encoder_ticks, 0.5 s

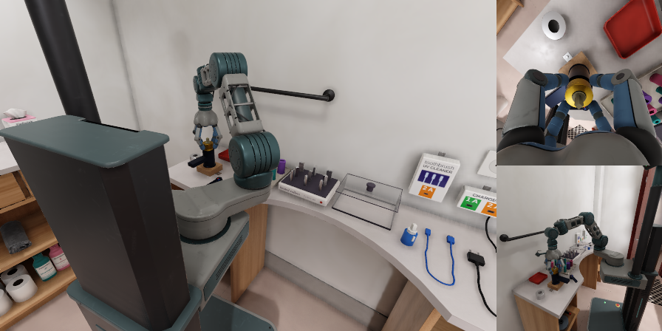R joints 32 -83 34 79 0 67 145, 490 262 942, 0 0 -100, -8 -100 0, 57, tips 0 -38 158, 38 0 157, 0 38 158, -37 0 158. Torso joints 573. Base. Camera -326 -308 1351, 81 36 -47, 41 -91 1
2414,1107,2434,2946,2052,2812,3695,57,0,-38,158,38,0,157,0,38,158,-37,0,158,573,0,0,2048

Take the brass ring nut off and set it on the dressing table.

2411,1108,2433,2947,2052,2812,3594,42,0,-32,158,28,0,158,0,32,158,-28,0,158,573,0,0,2048
